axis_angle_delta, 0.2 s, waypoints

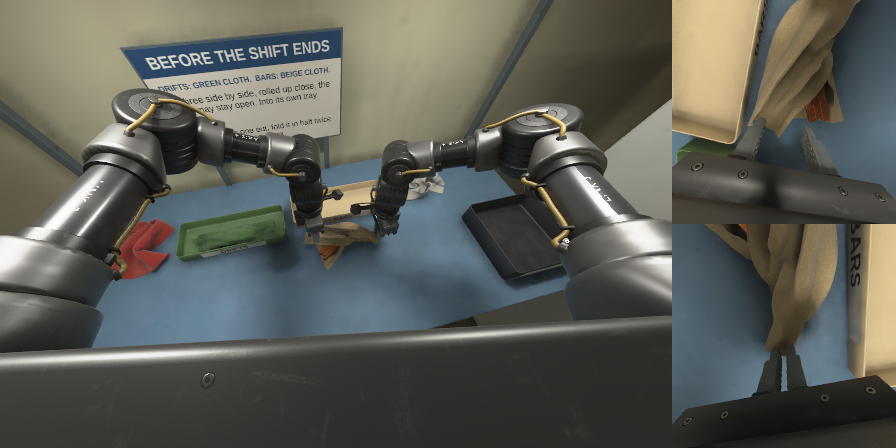R 484 -161 37, 0 0 -100, 98 19 0, 8. L 480 46 65, 1 0 -100, -97 -24 0, 50. Base. Head -3 57. Camera 120 -4 670, 54 -3 -84, -5 -100 0

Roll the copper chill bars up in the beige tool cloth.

right position: 0.0 0.0 -1.0; rotation: 0.45 -0.85 0.27 0.6; gripper: 0.9
left position: -3.5 -2.6 0.2; rotation: 0.00 0.02 1.00 17.6; gripper: 6.1
base: 0.0 0.0 0.0
head: -0.6 0.0
